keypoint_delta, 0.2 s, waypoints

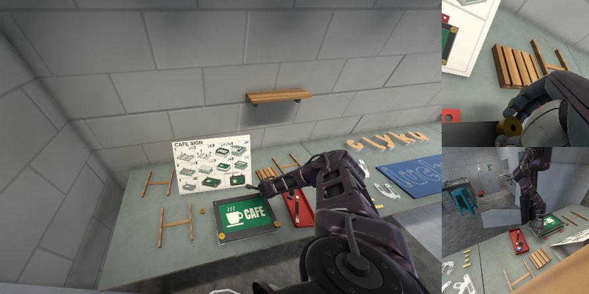R 215 708 433, -1 100 0, 45 0 89, 19, tips 13 23 104, 20 54 106, 5 56 105, -8 33 53, -17 33 48. Base. Head -28 42. Camera 1605, 0 67 74, 100 0 0

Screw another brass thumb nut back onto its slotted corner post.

R500500499499500521503500480t500511497i499495498m500493497r500500498l500500499 B500500500
